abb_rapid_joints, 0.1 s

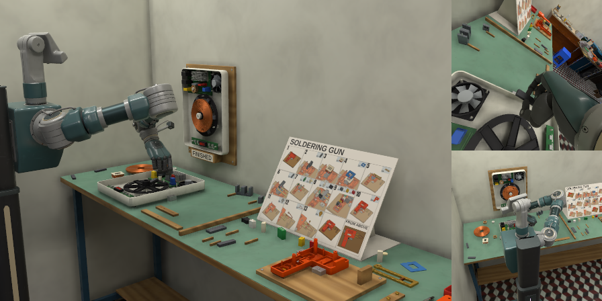R joints 109 34 -118 115 -91 105 -7, 455 -167 91, 7 -2 -100, -10 -100 1, 4, tips 17 33 106, 18 59 108, 7 45 62, -10 42 56, -22 42 51. Torso joints 613. Base. Camera -513 -1762 605, 60 77 -22, 78 -62 -1
MoveAbsJ [109.3,33.5,-118.3,114.6,-91.0,105.0,-7.1], vmax, fine, tool0;
g_MoveTo 3.8;
Set_thumb [17.4,33.4,105.9];
Set_index [18.2,59.4,107.6];
Set_middle [6.8,44.9,62.5];
Set_ring [-10.0,42.1,56.1];
Set_little [-22.0,42.1,50.6];
Set_torso [613.0];
Set_base [0.0,0.0,0.0];

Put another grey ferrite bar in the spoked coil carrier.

MoveAbsJ [109.7,25.5,-119.4,106.2,-82.1,103.3,0.5], vmax, fine, tool0;
g_MoveTo 0.0;
Set_thumb [18.0,38.7,103.4];
Set_index [19.3,53.3,104.7];
Set_middle [6.8,45.0,62.4];
Set_ring [-10.4,41.5,56.8];
Set_little [-21.3,41.3,51.2];
Set_torso [614.2];
